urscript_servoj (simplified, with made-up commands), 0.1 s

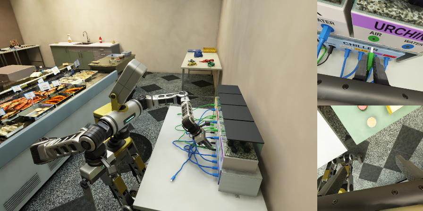R joints 165 70 -138 88 -69 115 -168, 351 -460 361, 0 0 -100, 0 -100 0, 110. L joints 98 33 -100 98 -126 80 88, 584 161 182, 64 20 -74, 30 -95 0, 14. Torso joints 378. Base. Camera 760 -751 911, -45 77 -45, 87 50 -2
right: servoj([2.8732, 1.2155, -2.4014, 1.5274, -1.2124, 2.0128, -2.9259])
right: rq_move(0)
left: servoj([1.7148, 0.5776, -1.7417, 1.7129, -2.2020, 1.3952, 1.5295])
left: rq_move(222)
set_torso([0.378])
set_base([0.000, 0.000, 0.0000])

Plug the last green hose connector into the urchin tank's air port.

left: servoj([1.7075, 0.5720, -1.7406, 1.6774, -2.2063, 1.3720, 1.5068])
left: rq_move(254)
